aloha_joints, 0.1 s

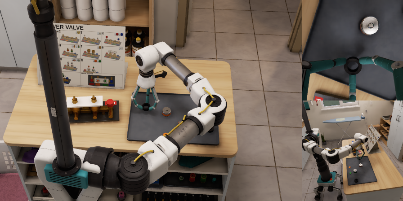R joints 96 38 -89 87 -89 92 46, 577 -129 49, 0 0 -100, -100 -5 0, 31, tips 0 -21 199, 19 11 199, -20 11 199. Torso joints 302. Base. Camera -690 -415 1495, 66 14 -74, 21 -98 1
[1.670, 0.664, -1.549, 1.513, -1.557, 1.611, 0.805, 0.18, 0.000, -0.021, 0.199, 0.019, 0.011, 0.199, -0.020, 0.011, 0.199, 0.302, 0.000, 0.000, 0.000]

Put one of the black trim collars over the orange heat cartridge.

[1.710, 0.557, -1.526, 1.506, -1.524, 1.656, 0.907, 0.09, 0.000, -0.011, 0.196, 0.006, 0.004, 0.194, -0.006, 0.003, 0.194, 0.302, 0.000, 0.000, 0.000]
